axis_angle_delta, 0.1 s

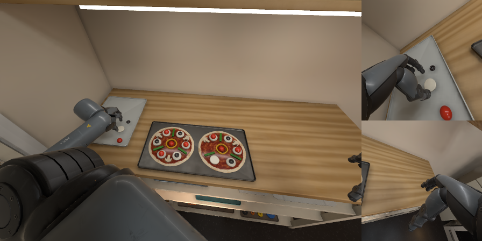R 488 -224 1094, 0 0 -100, 99 -12 0, 96, tips 17 -13 122, 29 106 123, 6 107 125, -18 107 121. L 280 593 908, 1 -1 -100, -71 -71 0, 32, tips 17 -13 123, 26 -79 125, 6 -44 74, -13 -41 66. Base. Head 38 48. Camera 112 48 1450, 53 41 -74, 62 -79 0

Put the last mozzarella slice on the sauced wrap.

right position: 0.0 0.0 0.0
left position: 0.0 0.0 -0.4; rotation: 0.22 0.27 0.94 0.7; gripper: 3.2; thumb: 0.0 0.0 0.0; index: 0.0 0.0 0.0; middle: 0.0 0.0 0.0; ring: 0.0 0.0 0.0
base: 0.0 0.0 0.0
head: -0.1 0.0
